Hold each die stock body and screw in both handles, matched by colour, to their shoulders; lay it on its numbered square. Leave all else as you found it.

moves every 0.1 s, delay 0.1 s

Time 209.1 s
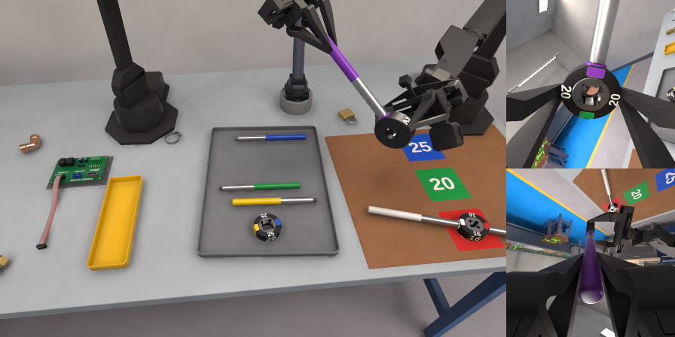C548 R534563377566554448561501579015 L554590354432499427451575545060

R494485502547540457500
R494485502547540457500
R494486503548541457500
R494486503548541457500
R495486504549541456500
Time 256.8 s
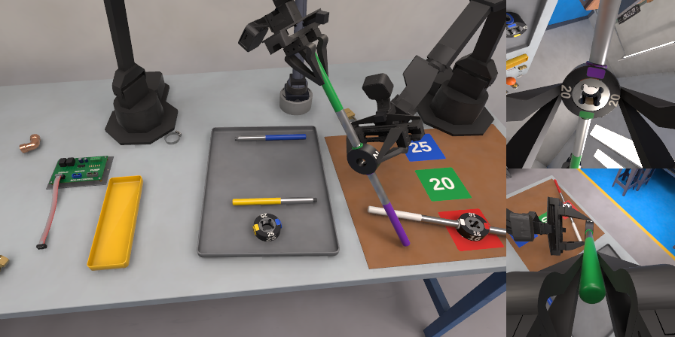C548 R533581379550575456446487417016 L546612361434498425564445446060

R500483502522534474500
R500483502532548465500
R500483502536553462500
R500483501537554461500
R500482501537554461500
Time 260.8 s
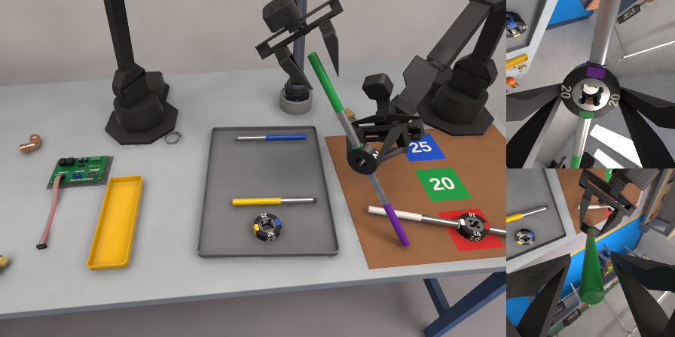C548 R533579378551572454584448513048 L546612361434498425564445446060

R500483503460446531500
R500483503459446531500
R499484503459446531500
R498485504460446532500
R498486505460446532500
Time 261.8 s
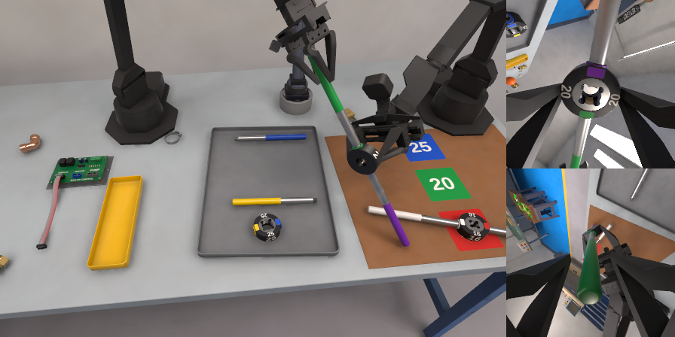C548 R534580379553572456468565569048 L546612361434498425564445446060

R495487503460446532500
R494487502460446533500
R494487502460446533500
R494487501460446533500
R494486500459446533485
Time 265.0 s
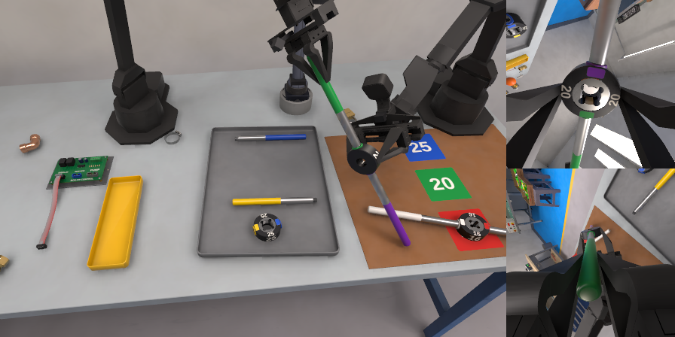C548 R534580380553573457463566565015 L546612361434498425563444446060

R498481498536554461500
R497481497536554462500
R496482497536553462500
R495483497536553463500
R495483497536554462500
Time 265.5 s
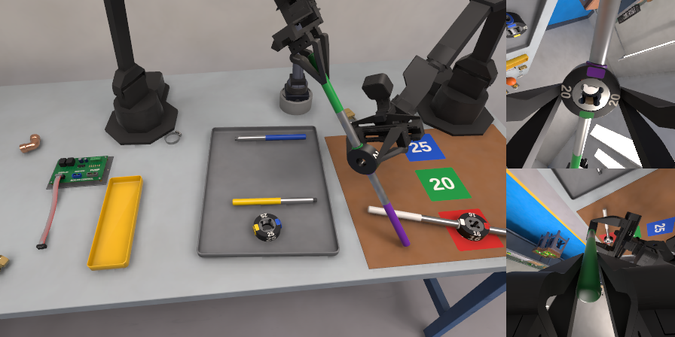C548 R534579379553572455549517585016 L546612361434498425563444446060

R494484498536554462500
R494484498536554462500
R494485499536554463500
R493486500537554462500
R494486501538555462500
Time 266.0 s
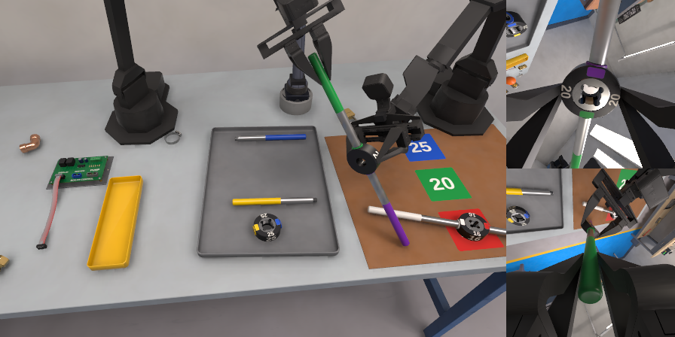C548 R533579378552572453585451520016 L546612362434498425564445446060

R495486502538555461500
R495486503538555461500
R496486504539555461500
R497486505539556461500
R497486505539556461500
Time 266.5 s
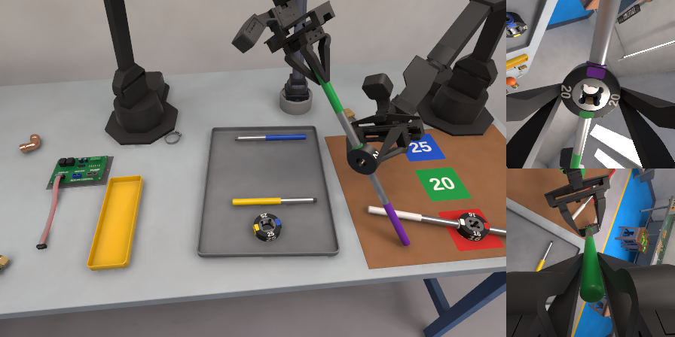C548 R532580378550573454535434433016 L546612361434498425563444446060

R497485504532547467500
R498484503520530477500
hold
hold
R497484500500502495510
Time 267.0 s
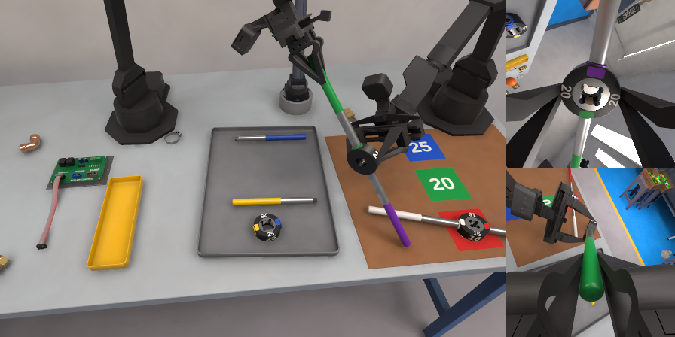C548 R532581379550575456470467410016 L546612361434498425563444446060

R497484500499501496504
R496482501498501496510
R493473504497499496500
R488462508495498496540
R481449515495497496536
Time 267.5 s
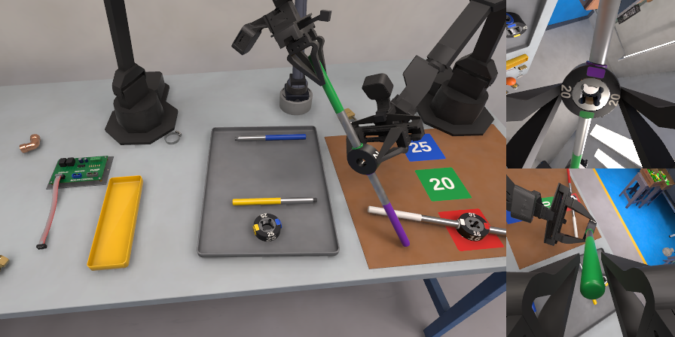C548 R532581379550575456469468411030 L546612361434498425563444446060

R474437521
R469432525
R467434527497499495500
R470442524
R475452520498500495500
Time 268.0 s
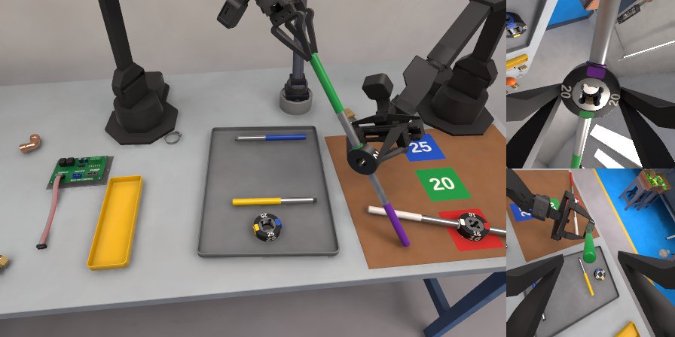C548 R526569385550574456471466410066 L546612361434498425563444446060

R481462514
hold
hold
hold
hold
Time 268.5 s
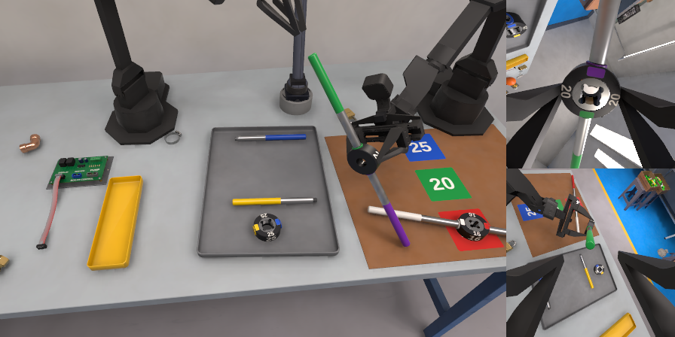C548 R521562389550574456472466410066 L546612361434498425563444446060

L503466500495500506500
L505461502493500506500
L505460502493500504500
L506458502492500503500
L506456501491500502500
L507454501490500501500
L508454501490500500500
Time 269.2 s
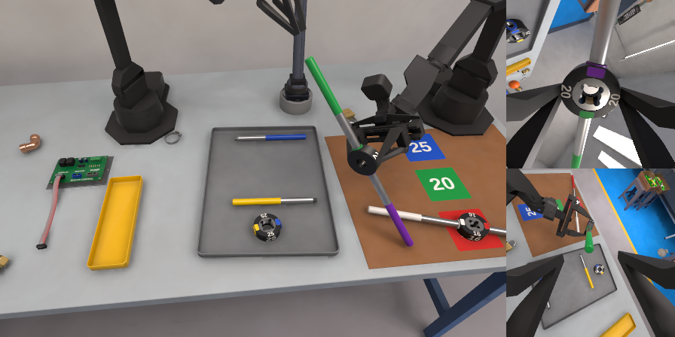C548 R521562389550574456472466410066 L547613362434500425561441447060

L508454501490500499500
L508454501490501498500
R493480503498500496500 L509455501490501498500
R496491500497497500500 L509456501490501497500
R500503496496493505500 L509457501489501496500
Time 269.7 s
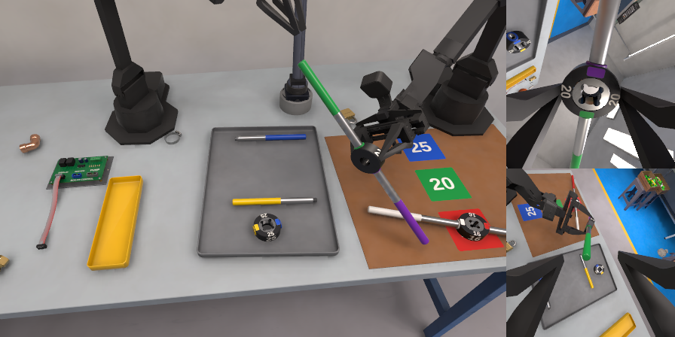C548 R521562389550574456471466410066 L548611361434505425553432449060

R502513491492485511500 L509459501489501495500
R503521486489478517500 L510460501489502494500
R503530480486470523500 L511462500490502493500
R503535476483462527500 L511462500490502492500
R501541473482456530500 L511459499489502492500
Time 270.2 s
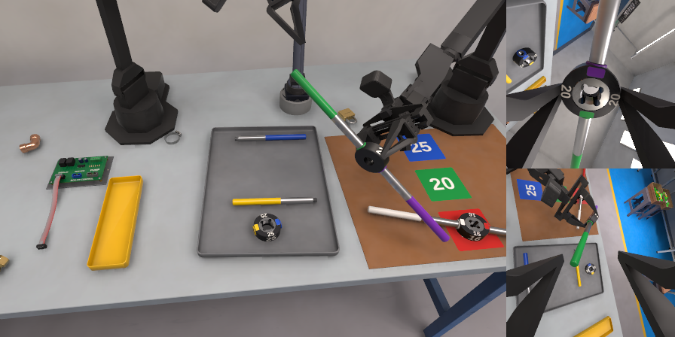C548 R522567386547577458498453412066 L550611361433512427539422451060

R500544471482452531500 L510456498488503491500
R498545470483450531500 L510457497488504490500
R496546470484448530500 L511458497488504489500
R494547471486447528500 L512459497488505487500
R492547473487446527500 L513460497488506485500
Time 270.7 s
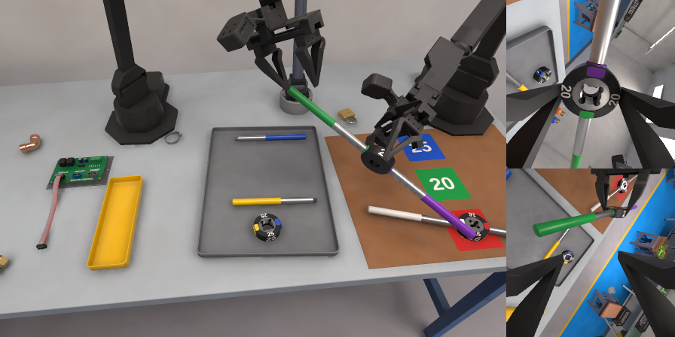C548 R522584376538586465569449449066 L554614361434525430517413453060

R490546473488446525500 L516462497490506484500
R489545474489445523500 L518465496492507483500
R487545474491445521500 L522468496496506483500
R486546475492444519500 L526470496500505483500
R485546475493443517500 L532473497504504483500
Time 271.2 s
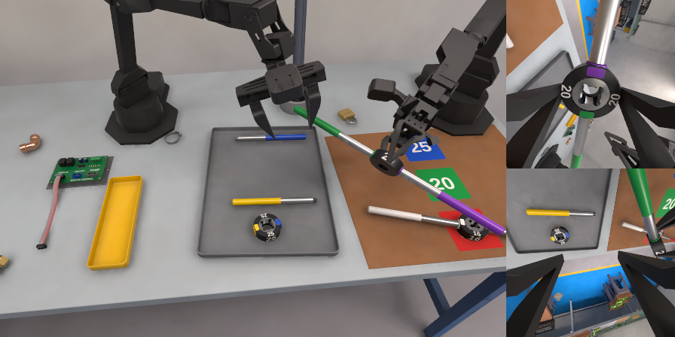C548 R519602366529593476594477525066 L560618361438546436483413454060

R484545476494443515500 L537475498509502484500
R483544477495443513500 L540476499512499485500
R482543479495443511500 L542478500515496486500
R481543480496443509500 L542483501517494485500
R480542481497446507500 L543489501518492484500
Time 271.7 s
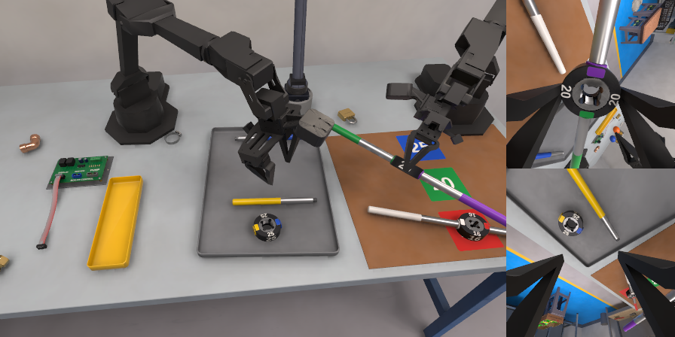C548 R513621357523597488548499588066 L575624363455575452457435437060

R481541482498452504500 L542494502519490484500
R482539483498460502500 L541500503520488485500
R486534486499470501500 L539504503521485486500
R489528488499479500500 L537504505519482488500
R493520491500488500500 L537505508517480489500
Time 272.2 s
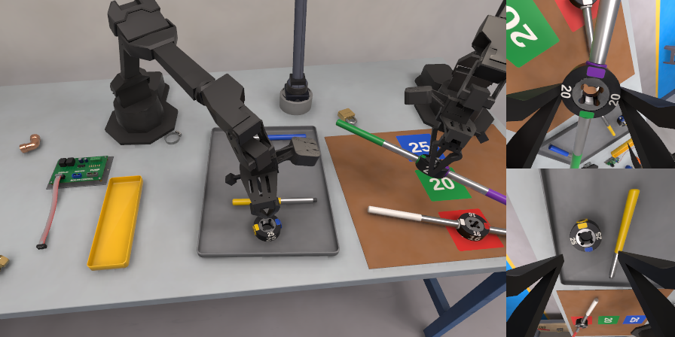C548 R506637350520598499484504599066 L592629367480595476455470416060

R496512493 L537508511514479490500
R498506495 L535508512509480493500
R500501496499499499500 L531509512505482496500
L526509513501486498500
L519507511498490500500
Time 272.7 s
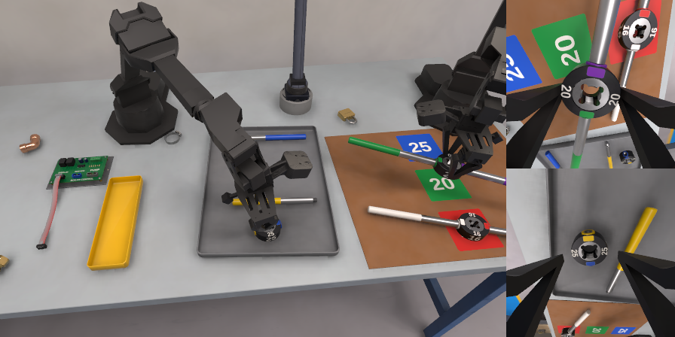C548 R504644348519598502473503596066 L606636373498600495478494403060

L512502508
L506496504
L502490500
hold
hold
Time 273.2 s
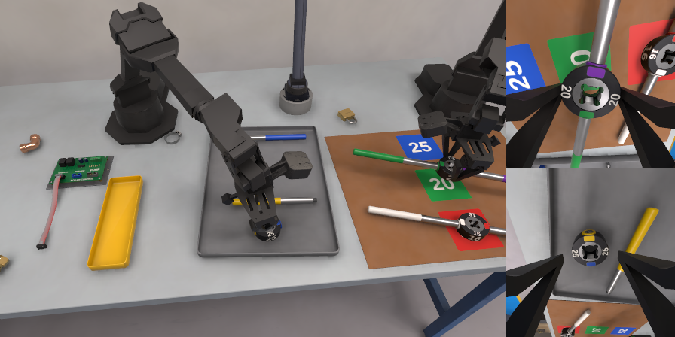C548 R504644348519598502473504596066 L611643378501600498485498401060

hold
R500499498 L500491497497500502500
R500504497 L502499499498501501500
R499512497499501499500 L503505501499501501500
R500519498499501499500 L505510503
R502522499 L506513504
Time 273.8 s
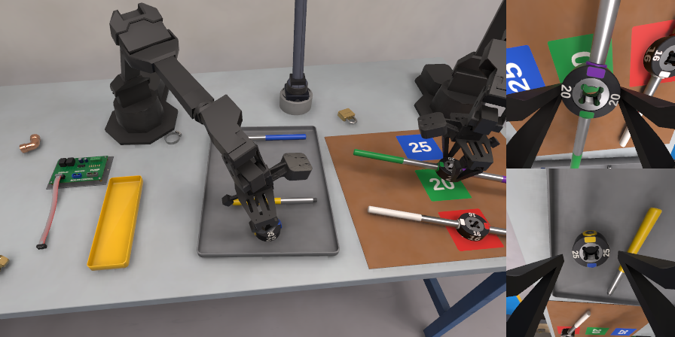C548 R504645348519598501473504596066 L612644378501600498485498401060

R505521500 L506515504
R510515499498500498500 L505516503
R515509498497500498500 L504516502
R515505498 L502516500498499501500
R513503498 L500515499
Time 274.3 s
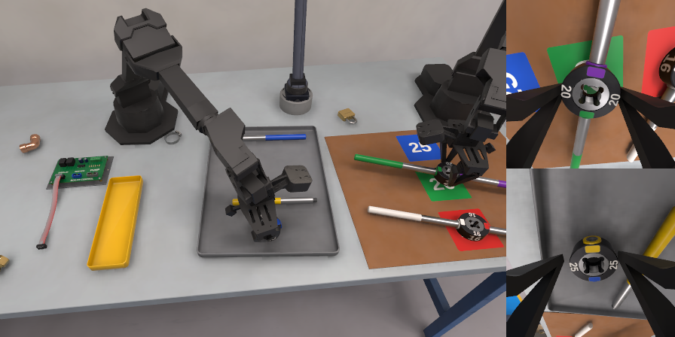C548 R506654347520598500474505596066 L614651381501600499484499401060

L499515498499498501500
L499513498
R505495497 L499510498
L499507497
hold
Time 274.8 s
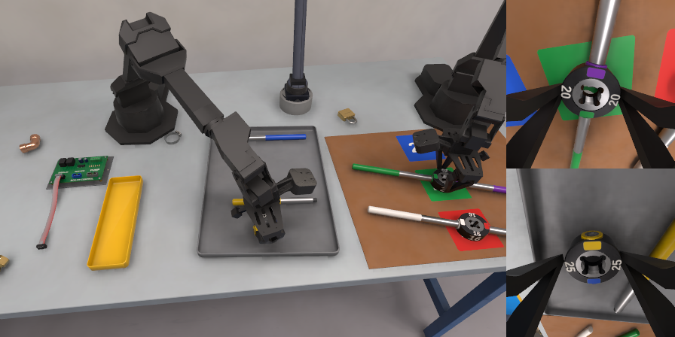C548 R508656348520598500474505596066 L614657381501600499485499401060

hold
hold
R504493497498500498460
R504493497498500498460
R504493497498500498460
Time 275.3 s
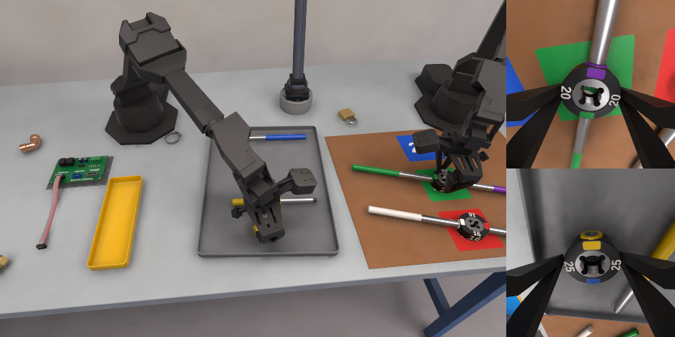C548 R508656348520598500474506596060 L614658381500600498485498401060

R504493497499500498490
R504492497498500498490 L500503498
R505484495498500498490 L497495495497500501500
R505475493497500497500 L495488492496500502510
R507468491 L495486491
R507464490
R508459490 L495487492496500503500
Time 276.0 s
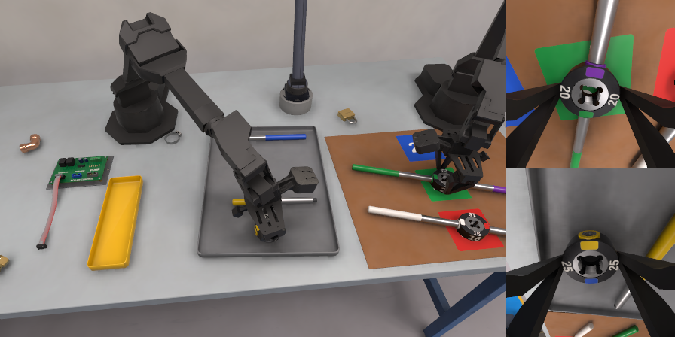C548 R509654347520598500473506596059 L614657380500600498485498401066

R508456490
R509450492496501496500
R510446495495501496500 L496488493
R513450504495502496500 L496486493
R517453514495503496500 L495483493
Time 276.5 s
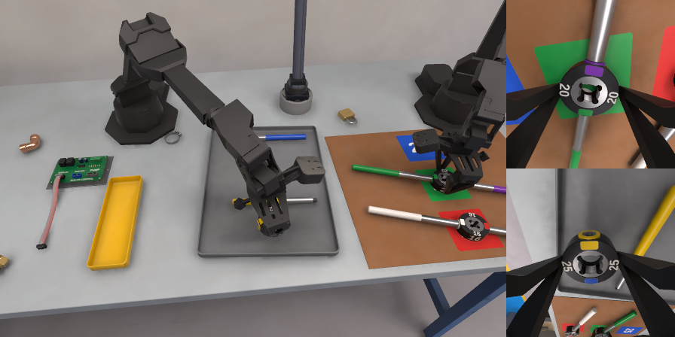C548 R511644345520598500474506597059 L614657380500600498485498401066

R523457523495504495500 L495478492
R528457529494505494500 L494471490
R530461534494506494500 L491464488496497503500
R531465538495506494500 L489459485496492503500
R531467541495506494500 L485459480496483503500
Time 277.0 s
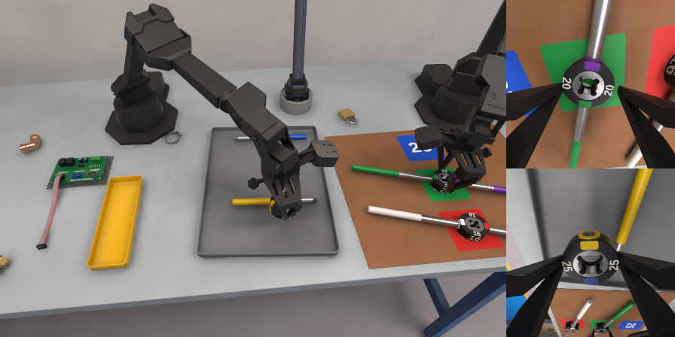C548 R518642355519598498482505598059 L613653380500600499487499401066

R530467544496506494500 L482463478497474503500
R529467547496506494500 L480469477499462502500
R527467549496506493500 L478475477500452502500
R526468550496506493500 L477482477501443502500
R524469551496506492500 L476485478500438502500
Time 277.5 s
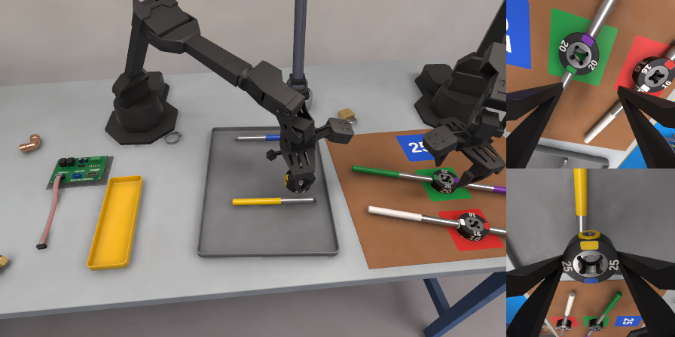C548 R527642373519598497491505599059 L608642372500600498533498406066

R521473548497506492500 L475486478500436502500
R517477543497505492500 L475486479500435502500
R511483532 L475487480500435502500
R505489523497502493500 L475487481500434502500
R502498514497501495500 L475487482500434502500
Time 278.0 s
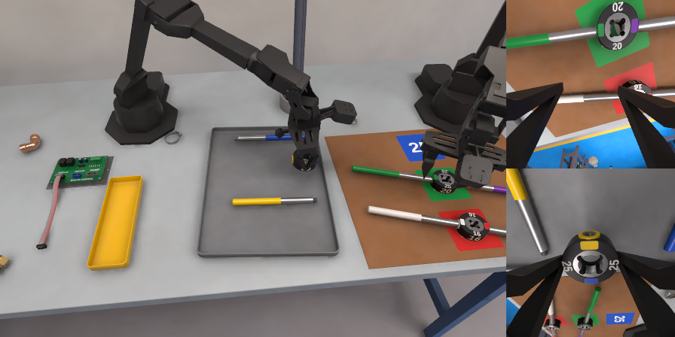C548 R532645391520598496498505600059 L600638365500600499595500469066

R500506507498501496500 L475487482499435502500
R501510503499500497500 L475487483499435502500
R501515501499500498500 L475488483499434502500
R501516501 L476488484500434502500
R501516501 L476488485500434502500
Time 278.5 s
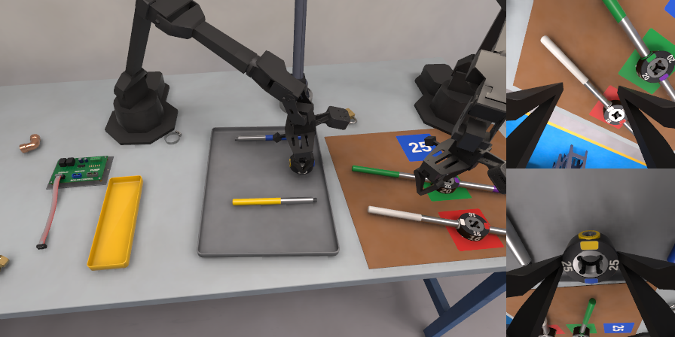C548 R531653393521598495499505600059 L592635359499600499581501558066

R502509500 L475488486500435502500
R503504499 L474489487500435502500
L475489488500436502500
L476489489500439502500
L479490490500446502500
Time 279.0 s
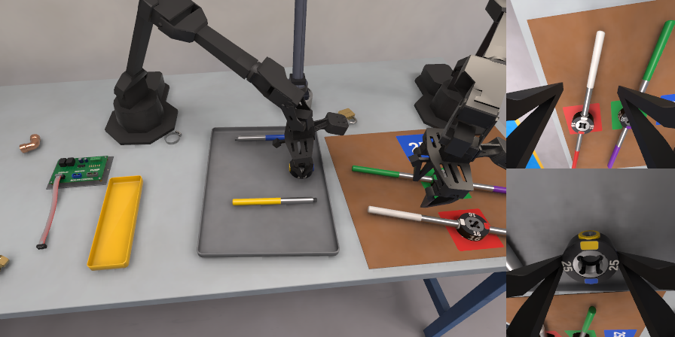C548 R531656393521598495499506600059 L584633354499600500503500600066

L482491492500455501500
L486492494499467501500
L489492496499478501500
L492492497499488501500
hold
